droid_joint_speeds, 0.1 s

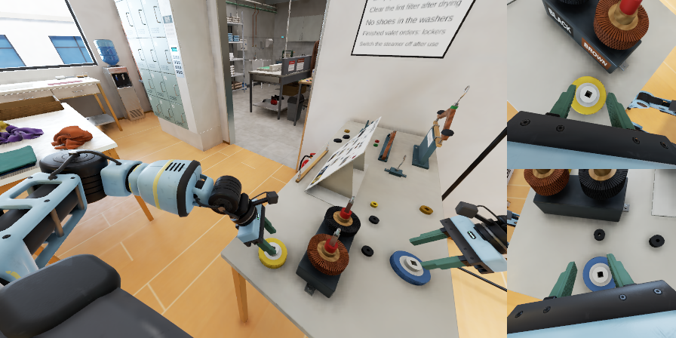R joints 103 49 -82 72 -63 77 -81, 578 -279 883, -7 57 -82, 99 13 1, 54. L joints 109 49 -99 118 -100 45 -3, 464 97 864, 16 -54 -82, -95 -30 1, 55. Torso joints 404. Base. Camera 194 35 1324, 73 32 -60, 40 -92 0

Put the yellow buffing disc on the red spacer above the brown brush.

[-0.06, -0.06, 0.03, -0.32, 0.01, 0.05, -0.23, 0.50, 0.00, -0.01, 0.00, 0.00, 0.00, 0.00, 0.01, 0.50, 0.000, 0.000, 0.000, 0.00]
